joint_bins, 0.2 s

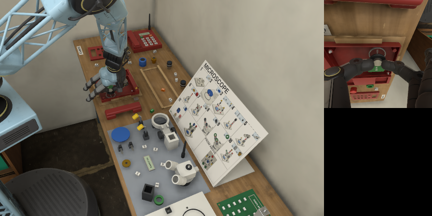R joints 45 47 44 129 -40 20 -130, 552 13 46, 2 30 -95, -92 37 10, 14, tips 0 -20 158, 30 110 168, 0 17 160, -30 110 168. Torso joints 492. Base. Camera 21 -802 933, 51 46 -72, 70 -71 5

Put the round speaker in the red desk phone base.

125 129 125 128 126 126 129 0 128 128 128 128 126 129 128 128 128 128 126 130 128 128 128 128
